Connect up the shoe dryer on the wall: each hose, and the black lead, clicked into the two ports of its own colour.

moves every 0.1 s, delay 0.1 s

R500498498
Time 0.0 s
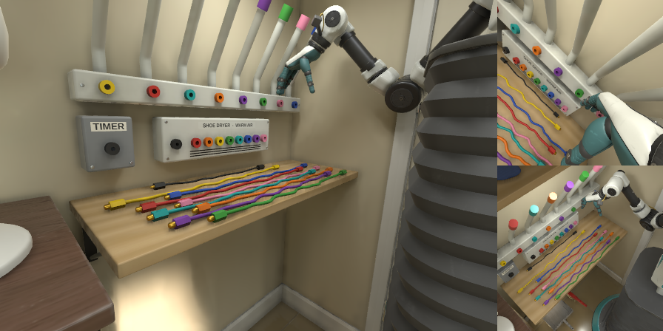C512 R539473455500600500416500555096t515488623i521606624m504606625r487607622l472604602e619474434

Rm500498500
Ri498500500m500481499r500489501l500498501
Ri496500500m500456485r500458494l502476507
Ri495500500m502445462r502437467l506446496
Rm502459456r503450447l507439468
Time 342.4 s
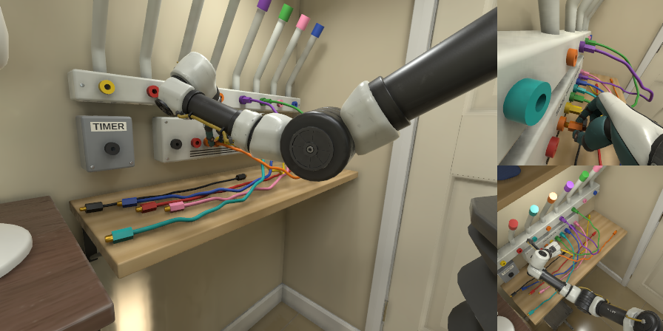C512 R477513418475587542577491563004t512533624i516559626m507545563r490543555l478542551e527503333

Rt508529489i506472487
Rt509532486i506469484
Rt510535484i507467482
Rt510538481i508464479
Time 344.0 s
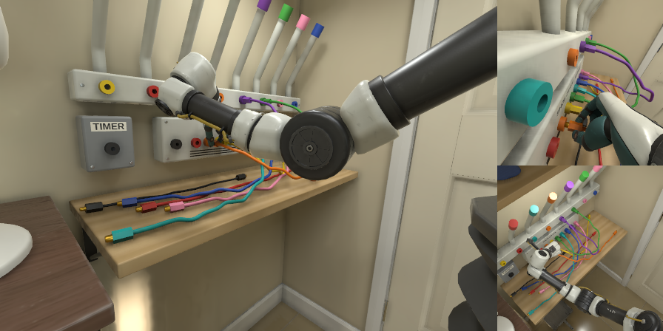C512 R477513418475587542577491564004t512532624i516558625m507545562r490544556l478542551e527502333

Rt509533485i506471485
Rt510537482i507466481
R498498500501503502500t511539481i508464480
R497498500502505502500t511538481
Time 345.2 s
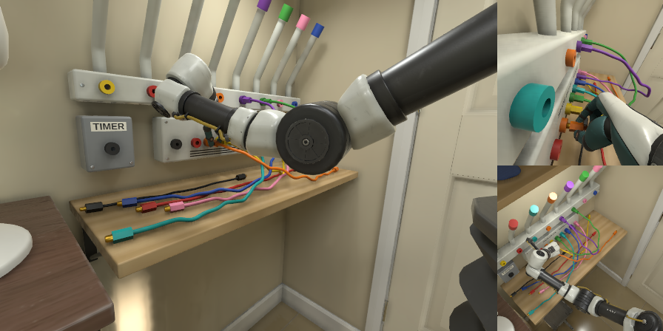C512 R476513419477586546581491558003t510534624i516559625m507545563r490544556l478542551e525501333

Rt514537481i508464479
hold
R495498500499500500500t515539479i509461477
R491496501497501498500t515540478i509461476
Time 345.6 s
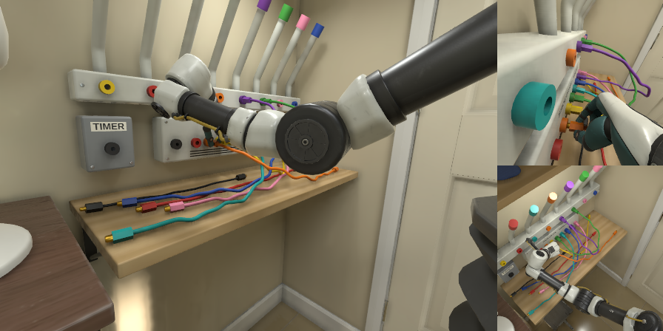C512 R476514418477586545581491558003t510535624i516559625m507545563r490544556l478542551e525500333

R488495502496501497500
R487495503497500497500t515539479
R488497504t510539479
hold
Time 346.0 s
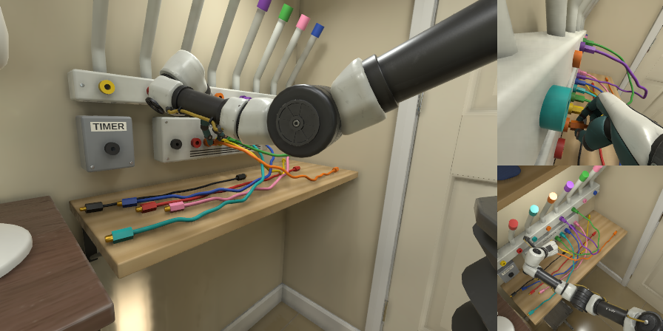C512 R474512419481589542582490557000t507540622i515564626m507545563r490544556l478542551e521494334

hold
hold
Rt514532482
R494500501t514530484i509456477
R496501498505498505500t513526487i508460480
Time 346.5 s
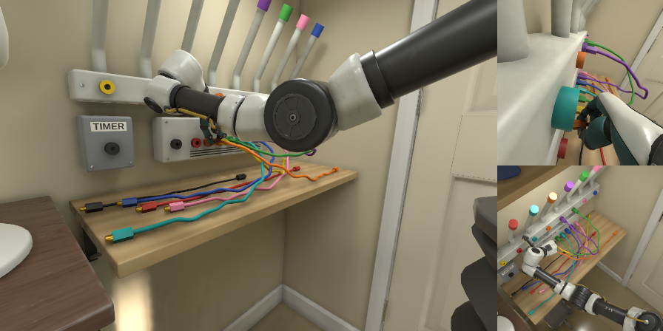C512 R474512419481589542582490557000t505542621i515565626m507545563r490544556l478542551e520493334

R498503495511497510500t512523489i507462483
R499504494515496513500t512522491i507464485
R499503494516496514500t511520492i506466486
R498501495517496514500t511519492i506467486
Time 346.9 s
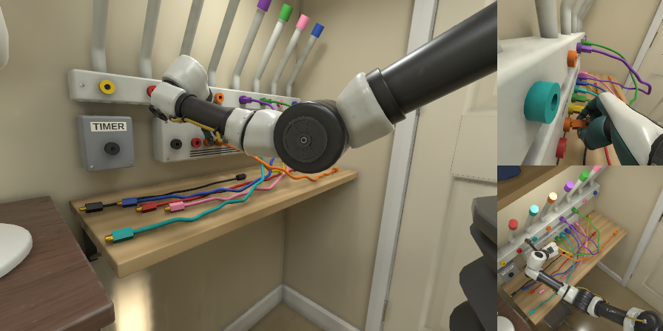C512 R475513419472580553581491557000t506541622i515565627m507545563r490544556l478542551e527505330

R498501495517496514500t510520492i506468487
R499500495517496513500i506469487
R499500496516497513500t509519492
R498498497511497509500t508519492i505470488
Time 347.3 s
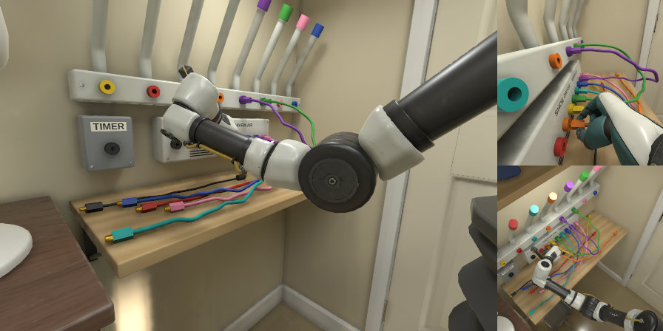C512 R475514418458562566581492558000t508540622i515565627m507545563r490544556l478542551e535515326

R497497497506498505500
Rt509519493i505469488
hold
hold
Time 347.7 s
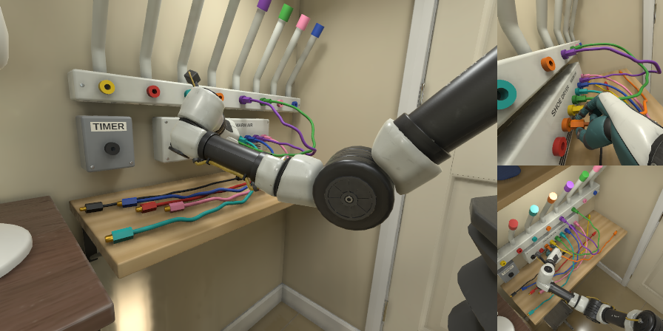C512 R475514418455555570581492559000t508540622i516565627m507545563r490544556l478542551e537517325

R493494500498500498500t510529485i507459479r500499500
R490494502495501495500t512535480i509454474
R487494504495502495500
R487495505496501497500
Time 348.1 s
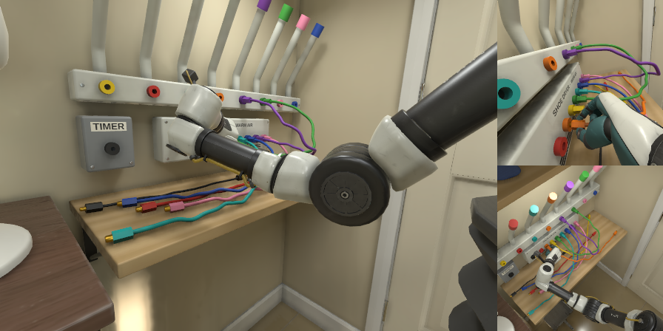C512 R474514418460561568582490557000t506543621i515567627m507545563r490543556l478542551e533513327

R488497504t513531482i510452473
hold
hold
R492498503
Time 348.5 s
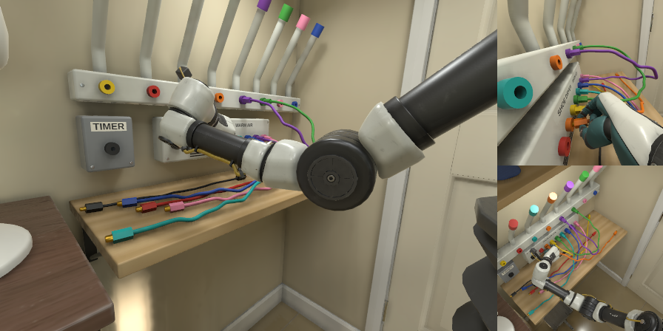C512 R473513418461563568583491556000t504548618i514570627m507545563r490543556l478542551e531511327

hold
R492498502t515526486i511448473
R490499501
R489499500
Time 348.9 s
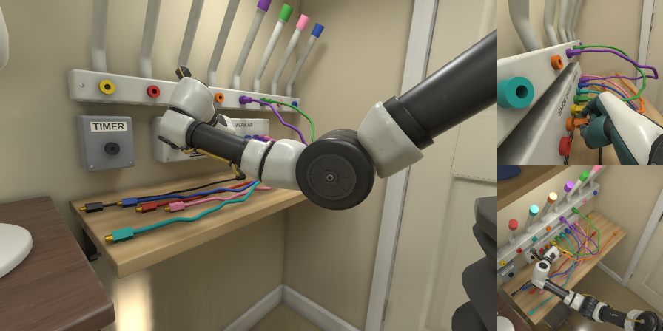C512 R473513419461563568583491556000t504549618i514570627m507545563r490543556l478542551e531511327

R488499500
R487499501
R487499502
R487499502
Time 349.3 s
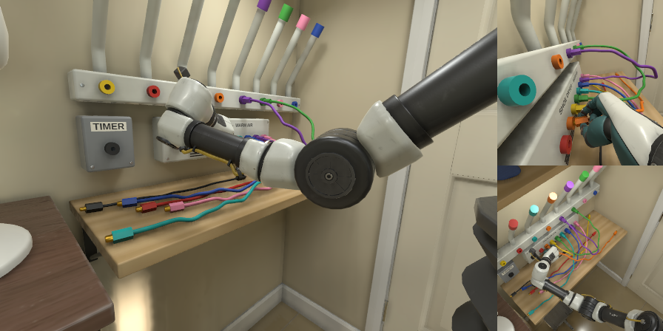C512 R472513418462563568583491555000t504551617i514573627m507545563r490543556l478542551e530510327

hold
hold
hold
R494499502t514516492i510449478
R499499502500498500500t514512495i509452482
